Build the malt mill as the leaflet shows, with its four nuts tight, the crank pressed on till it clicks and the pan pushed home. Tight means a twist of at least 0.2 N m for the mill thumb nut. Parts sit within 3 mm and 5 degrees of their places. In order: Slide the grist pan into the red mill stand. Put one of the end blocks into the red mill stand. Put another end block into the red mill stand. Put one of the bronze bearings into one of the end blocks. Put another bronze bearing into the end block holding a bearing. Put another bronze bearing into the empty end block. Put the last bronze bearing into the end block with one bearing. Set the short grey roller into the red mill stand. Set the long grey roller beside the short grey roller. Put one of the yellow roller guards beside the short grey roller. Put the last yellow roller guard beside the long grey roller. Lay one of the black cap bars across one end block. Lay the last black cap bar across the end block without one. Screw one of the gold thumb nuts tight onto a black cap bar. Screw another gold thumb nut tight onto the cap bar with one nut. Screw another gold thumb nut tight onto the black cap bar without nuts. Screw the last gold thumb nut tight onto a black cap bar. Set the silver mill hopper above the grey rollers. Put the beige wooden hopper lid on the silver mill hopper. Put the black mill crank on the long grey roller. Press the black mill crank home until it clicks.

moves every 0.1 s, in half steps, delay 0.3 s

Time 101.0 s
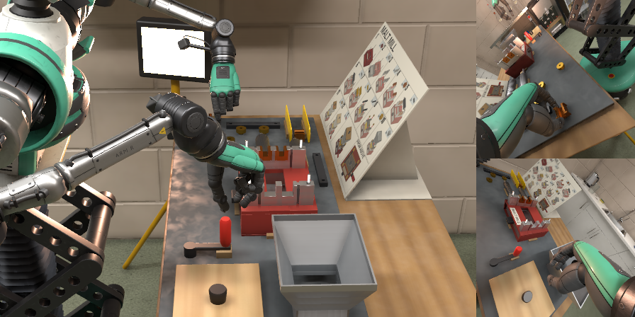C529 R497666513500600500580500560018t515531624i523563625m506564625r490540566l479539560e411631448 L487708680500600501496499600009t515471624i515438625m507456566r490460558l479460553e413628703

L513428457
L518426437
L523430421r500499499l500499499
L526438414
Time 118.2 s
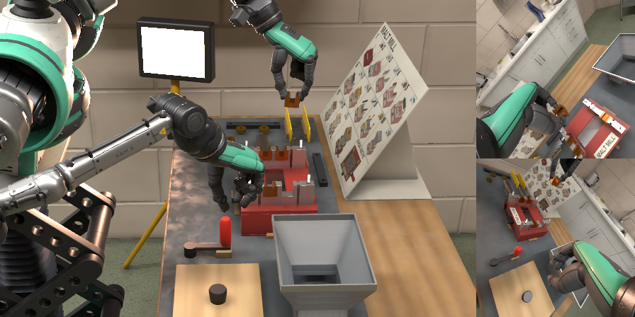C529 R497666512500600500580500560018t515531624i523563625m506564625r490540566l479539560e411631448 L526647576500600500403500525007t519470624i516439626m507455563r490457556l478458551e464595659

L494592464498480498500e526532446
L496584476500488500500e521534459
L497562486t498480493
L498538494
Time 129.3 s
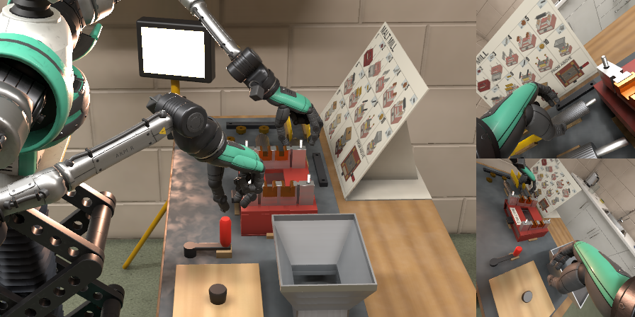C529 R497666512500600500580500560018t515531624i523563625m506564625r490540566l479539560e411631448 L535698629512599501401512496044t515483625i524423626m506424625r490460567l479460559e452617685

L500538500
L500532500e509512493
L500522500e506506494
L500512500e504502496
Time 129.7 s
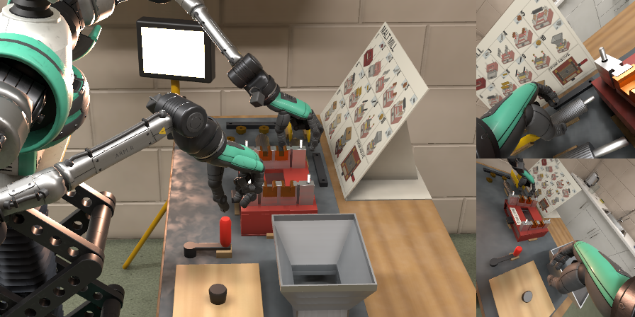C529 R497666512500600500580500560018t515531624i523563625m506564625r490540566l479539560e411631448 L535703629512599501401512497044t515483625i524423626m506424625r490460567l479460559e453619685

hold
hold
hold
Lt500494500i500506500m500505500
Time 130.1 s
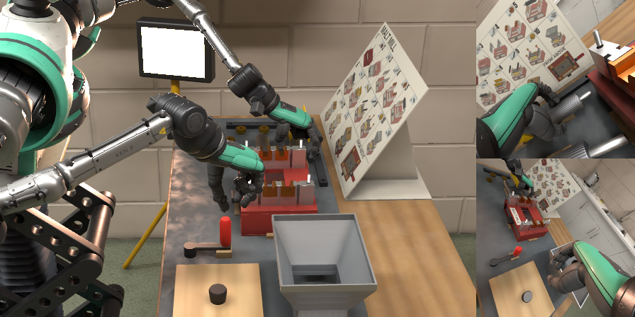C529 R497666512500600500580500560018t515531624i523563625m506564625r490540566l479539560e411631448 L535708629512599501401512497044t515483625i524423626m506424625r490460567l479460559e454621683

hold
Li500506500m500505500
Lt500495500i500506500m500505500
Lt500500499i500506500m500505500
Lt500501500i500504500m500505500
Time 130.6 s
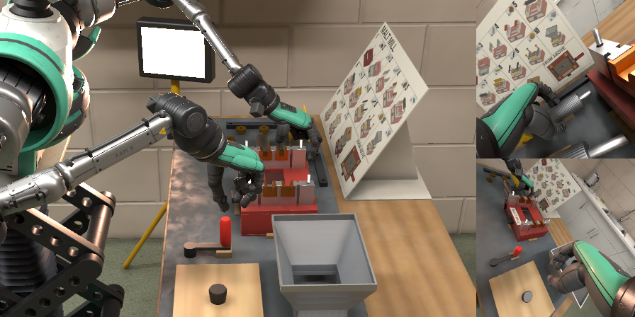C529 R497666513500600500580500560018t515531624i523563625m506564625r490540566l479539560e411631448 L535708629512599501401512497036t515479625i524428626m506427625r490460567l479460559e454621683

Lt500493499i500504499m500502499r500500499
Lt501481496i499509497m500507497r500500497l500500498
Lt503470491i498514495m499512495
Lt503469489i498517494m499514494r500500497l501500497
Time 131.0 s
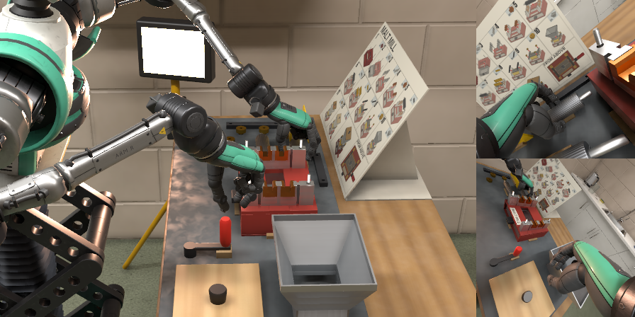C529 R497666512500600500580500560018t515531624i523563625m506564625r490540566l479539560e411631448 L535708629512599501401512497031t515478624i524432626m506432626r490460567l479460559e454621683

Lt503469489i498518494m499515494r500500497
Lr500500497l501499498
Lr500500497l500500498
Lr500500497l500500498
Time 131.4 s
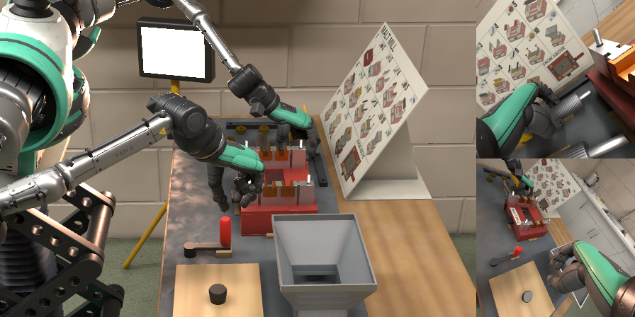C529 R497666512500600500580500560018t515531624i523563625m506564625r490540566l479539560e411631448 L535708629512599501401512497026t515474624i524433625m506433625r490460563l479460556e454621683

hold
L500494500r500499497l500499498
L500486498
L500466498e485502513
L500438498r499499499l500499499
L498412498
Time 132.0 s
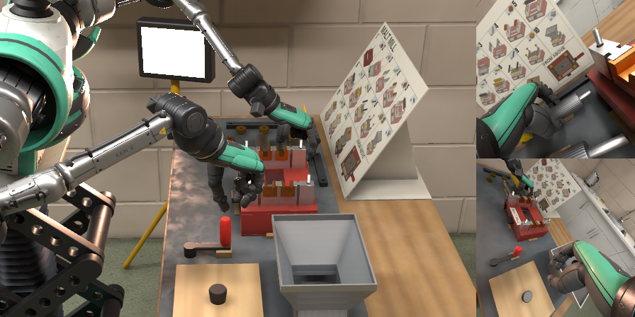C529 R497666513500600500580500560018t515531624i523563625m506564625r490540566l479539560e411631448 L535708629512599501401512497026t515474624i524433625m506433625r490460559l479460553e454621683

L498388494
L497380488r500498499l500500499
L497378480e488450501
L494384472e496450494
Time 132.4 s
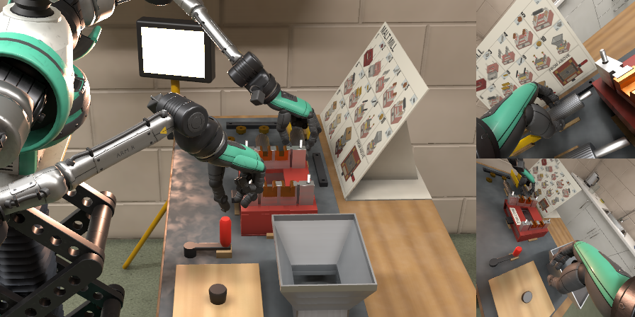C529 R497666513500600500580500560018t515531624i523563625m506564625r490540566l479539560e411631448 L535698629512599501401512497026t515475624i524434625m506433625r490459557l478458552e451620686

L493386461500500502500e503450484
L488402445500500504500
L487414425500500506500
L482446411499500508500
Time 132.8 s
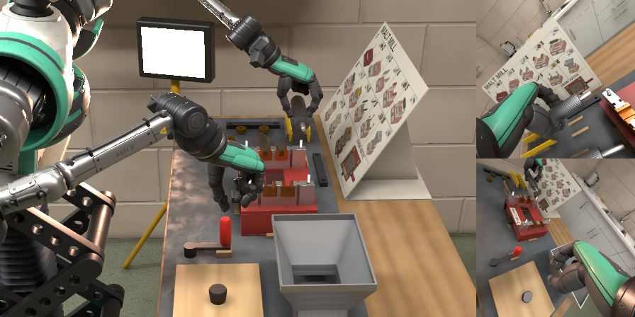C529 R497666513500600500580500560018t515531624i523563625m506564625r490540566l479539560e411631448 L535675626512599500401512497026t515475624i524434625m506433625r490457556l478458551e448610687

L479478400499500508500e548474441
L479512396500500506500e553482433
L481534400500500506500e553494431
L480552406500500506500e553508429
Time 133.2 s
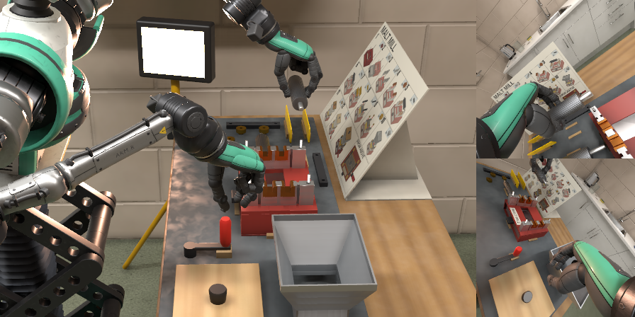C529 R497666513500600500580500560018t515531624i523563625m506564625r490540566l479539560e411631448 L531659612508600500400508497026t515475624i524434625m506433625r490457556l478458551e453603681

L480564414500498506500e551518431
L485560427500500504500e540520439
L488554447500500504500e529524456
L492536469e518520473
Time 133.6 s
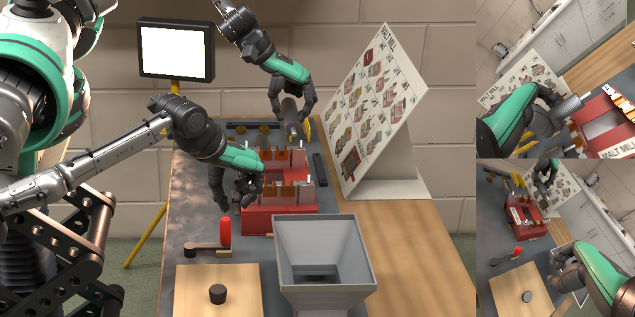C529 R497667512500600500580500560018t515531624i523563625m506564625r490540566l479539560e411631448 L526667591503600501400503496026t515475624i524434625m506433625r490457556l478458551e463602666

L495518488498500502500e507506488
L496506498
hold
hold
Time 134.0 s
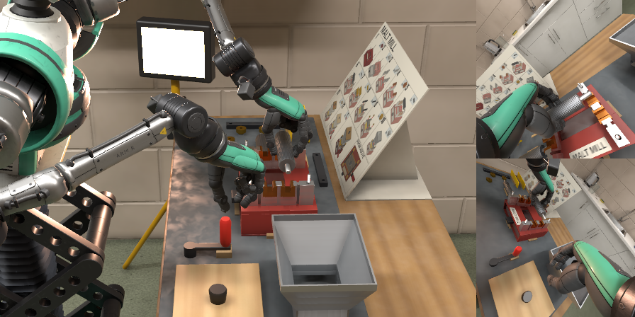C529 R497666512500600500580500560018t515531624i523563625m506564625r490540566l479539560e411631448 L524678580500600501400500496026t515475624i525434625m506433625r490457556l478458551e470606656

hold
hold
Lt504468488m500513495
hold
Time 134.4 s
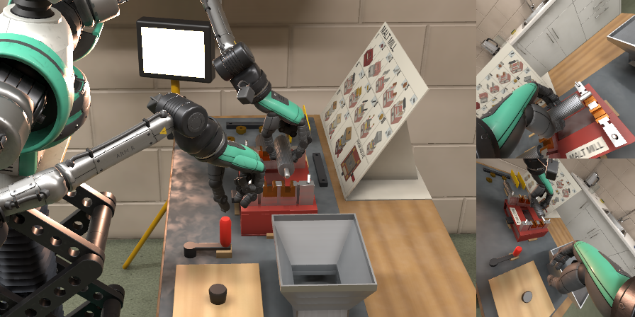C529 R497666512500600500580500560018t515531624i523563625m506564625r490540566l479539560e411631448 L523680579500600500400500496026t515475624i525434625m506433625r490457556l478458551e470606656

hold
hold
hold
L498492500
hold
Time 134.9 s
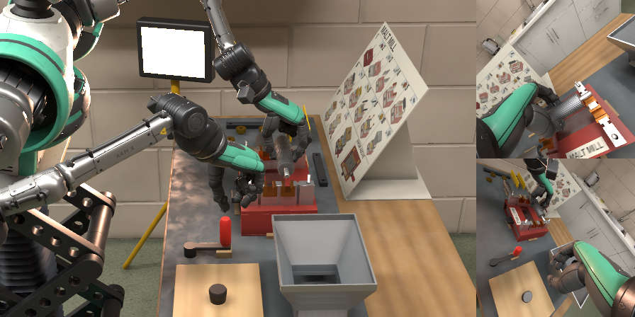C529 R497666512500600500580500560018t515531624i523563625m506564625r490540566l479539560e411631448 L523680579500600500400500496026t515475624i525434625m507433625r490457556l478458551e470606656

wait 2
L500494500502498500500
L502496500504496500500
L500500500504496500500
L498504500
L498504502
L498502502
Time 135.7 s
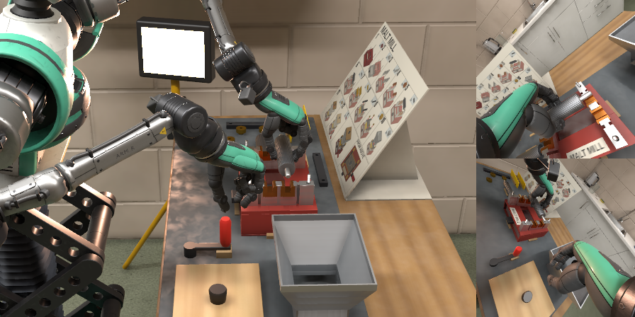C529 R497666513500600500580500560018t515531624i523563625m506564625r490540566l479539560e411631448 L524680579500600502400500494026t515475624i525434625m507433625r490457556l478458551e470606655

L498500502
L498498498
hold
L500496496t505468488i496517494
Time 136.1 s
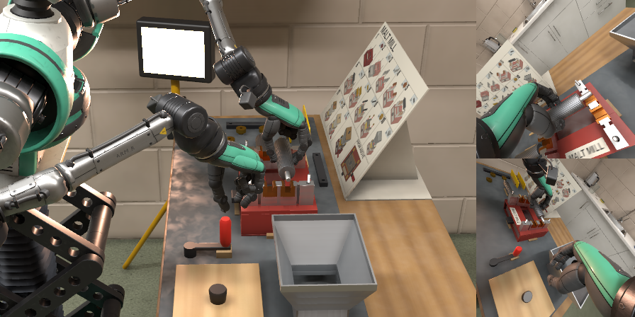C529 R497666513500600500580500560018t515531624i523563625m506564625r490540566l479539560e411631448 L524682580499600502400499494026t515475624i525434625m507433625r490457556l478458551e471607654

L500496500
L500496502
L500496504
L498498502
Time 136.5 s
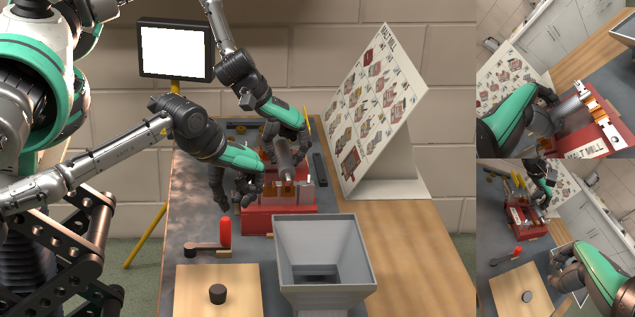C529 R497666512500600500580500560018t515531624i523563625m506564625r490540566l479539560e411631448 L524682579499600502400499494026t515475624i523433625m506433625r490457556l478458551e471608654

L496500500
L498500498
L498498498
hold
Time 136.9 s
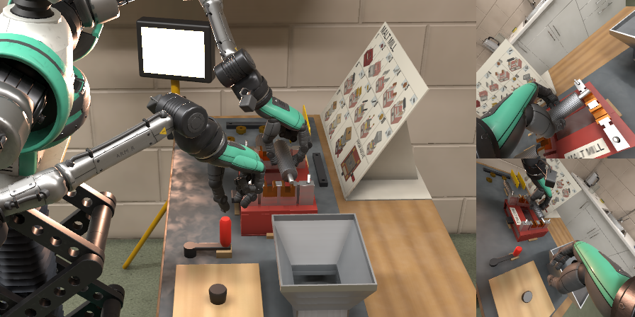C529 R497666513500600500580500560018t515531624i523563625m506564625r490540566l479539560e411631448 L524683580499600502400500494026t516475624i522433625m506433625r490457556l478458551e471608654

hold
Lt502469488
hold
hold
L500498500
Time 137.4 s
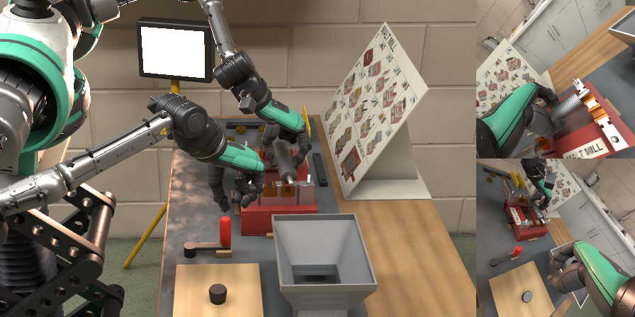C529 R497666512500600500580500560018t515531624i523563625m506564625r490540566l479539560e411631448 L524684579499600502400500494026t516475624i522433625m506433625r490457556l478458551e471608654

L498504500
L498510500
L498514500
L498518502
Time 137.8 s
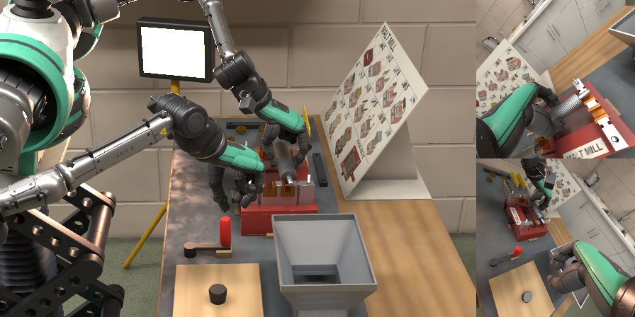C529 R497666512500600500580500560018t515531624i523563625m506564625r490540566l479539560e411631448 L524684579499600502400500494026t516475624i522433625m506433625r490457556l478458551e471608654

hold
L498498500
L498500500t503476492i499513496m500511496
Lt501492498i500504499m500504499
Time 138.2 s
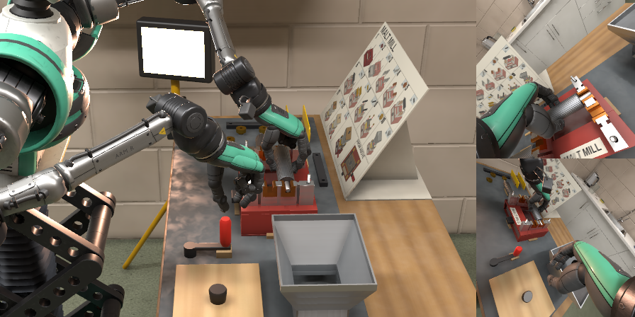C529 R497666512500600500580500560018t515531624i523563625m506564625r490540566l479539560e411631448 L524687579499600502400499494026t514474624i522433625m506433625r490457556l478458551e472610653

Lt500501500i500499500m500499500
Lt500501500m500499500
Lt500501500i499498500m500498500
Lt500502500i499498500m500498500
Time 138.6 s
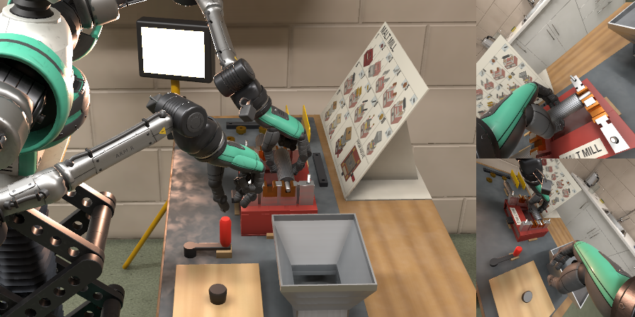C529 R497666513500600500580500560018t515531624i523563625m506564625r490540566l479539560e411631448 L524688580500600502400500494027t514475624i523433625m507432625r490457556l478458551e472611653

Lt500506500i500495500m500495500r500501501l500501501
Lt501508500i501492500m500492500r500500503
Lt501506500i501494500m500494500r500501504l501502505
Lt501502500i501497500r500502507l501501504
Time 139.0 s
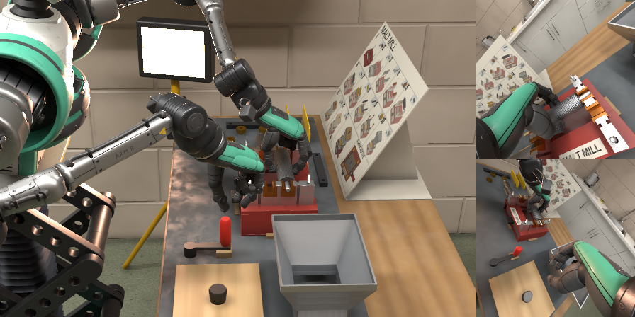C529 R497666512500600500580500560018t515531624i523563625m506564625r490540566l479539560e411631448 L524688579499600502400500494032t514477624i522430626m507430626r490457556l478458551e472611653

hold
Lr500501504l501501503
Lr500500502
Lr500500502l501501502
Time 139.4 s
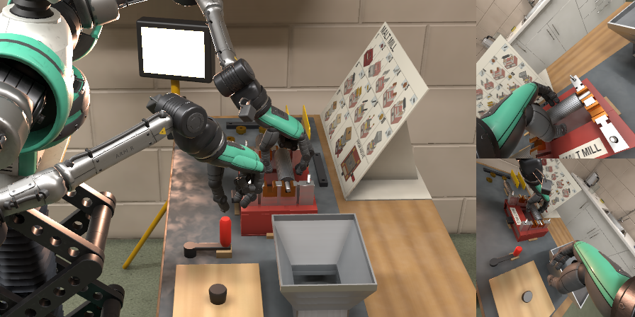C529 R497666512500600500580500560018t515531624i523563625m506564625r490540566l479539560e411631448 L524688579499600502400500494046t515484624i523423626m507423626r490458561l478460555e472611653

Ll500500502
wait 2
L500490500t500499500i500501500m500501500
L500480500
L498460504e491476507
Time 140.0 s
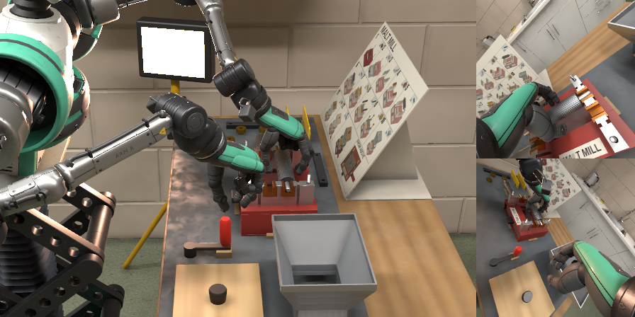C529 R497666512500600500580500560018t515531624i523563625m506564625r490540566l479539560e411631448 L524688580499600502400500494046t515484624i523423626m507423626r490460566l479461559e472611653

L497442512e485468519
L494434536e475468538
L488444559500502500500e466472562
L482468585e453486579
